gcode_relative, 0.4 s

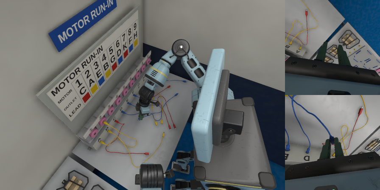R 451 -184 967, 13 31 -94, -42 88 23, 12. L 362 203 1144, 9 2 -100, -15 99 0, 30. Base. Camera 355 273 1910, 10 -56 -83, -99 -17 -1

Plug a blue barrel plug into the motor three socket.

T1 G91 G1 X41.9 Y11.5 Z15.7 A4.8 B-6.6 C-22.9 S0.0
